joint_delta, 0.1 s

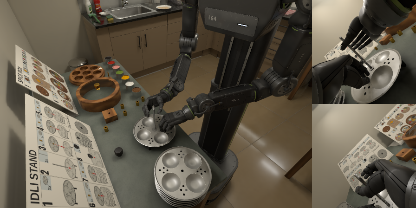R joints -21 12 -25 97 52 25 40, 417 -82 141, 71 71 -3, 71 -71 1, 29, tips 13 18 104, 18 60 105, 4 61 105, -10 61 102, -23 63 92. L joints -13 3 -34 93 -21 -19 18, 390 -47 44, 38 -21 -90, -79 44 -43, 1, tips 13 -33 104, 20 -46 105, 5 -47 106, -8 -34 56, -18 -33 50. Torso joints 921. Base. Camera 746 297 632, -50 -55 -67, -72 69 -2

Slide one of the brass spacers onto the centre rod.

R472530505526502509515506t500497500i500503500m499503500r500503500l500503500 L502499502489498505500518t498518503i500500500m500500500r500500500l501501500 B500500500
